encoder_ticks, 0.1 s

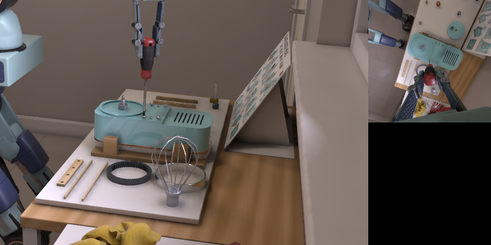R joints -5 18 -28 102 10 63 30, 462 -141 1024, 0 1 -100, 83 56 1, 31. Torso joints 329. Base. Camera 685 -1514 1366, -8 93 -35, 99 11 6
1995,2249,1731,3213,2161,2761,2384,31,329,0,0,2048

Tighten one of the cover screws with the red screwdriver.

1967,2255,1700,3219,2162,2756,2552,22,328,0,0,2048
